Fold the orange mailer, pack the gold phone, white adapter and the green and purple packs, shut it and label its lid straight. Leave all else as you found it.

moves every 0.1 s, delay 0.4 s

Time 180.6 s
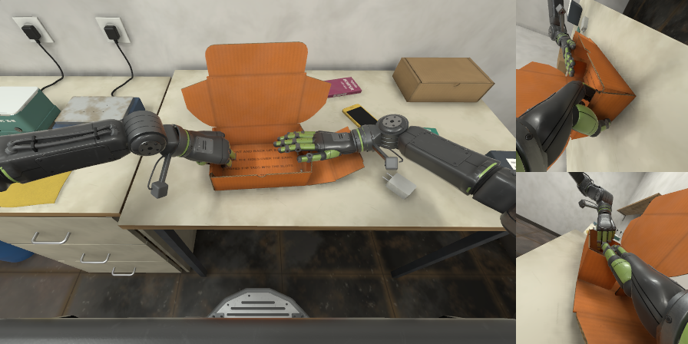C554 R531624342448584487415450513029t555604574i527643597m504654602r482644597l460624584e612579285 L473621344496590544400498496015t514471624i524440625m506442623r489452562l478458551e387563289 E500555

Rl499498502
Rl500499501
Rl500498502
Lt502487497
Rl500498502 L498506498t501495499r500501500
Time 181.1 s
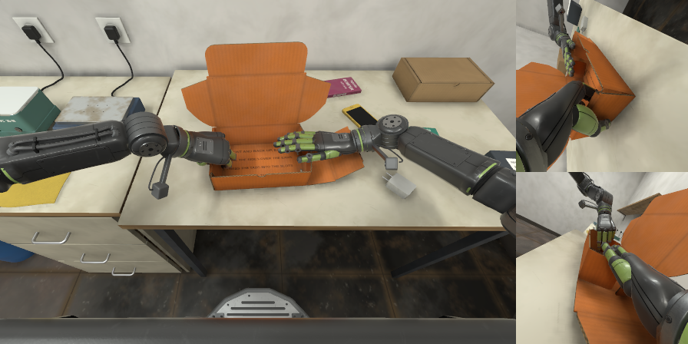C554 R531624342448585487415450513029t556604574i527643597m504654602r482644597l460624584e612579285 L473621344496590544400498496015t513472625i523441625m506442623r489453562l478458551e387563289 E500555

L498502498t500501500i500499500m500499500r500500501
L498499498t500503500i500497500m500497500r500500501
L498496499i500497500r501500500
R500504500500500499500 L499494499m500497500r500500499
R500505502501500499500 L499493499m500499500r500500499
R500506503501500499500 L499495499
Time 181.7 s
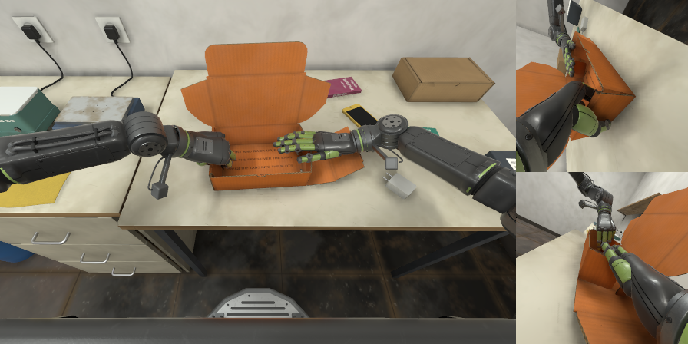C554 R531624342448584486415450514029t556604574i527643597m504654602r482644597l460622586e612579285 L473621344497590544400498496018t514474625i523440624m506442623r489452562l478458551e387563288 E500555

R500507503501500500500
R500508504501500500500t498500502
R500508503501500499500
R500508502t499499502l499498502 Li500502499
Rt500499501 Li500503499
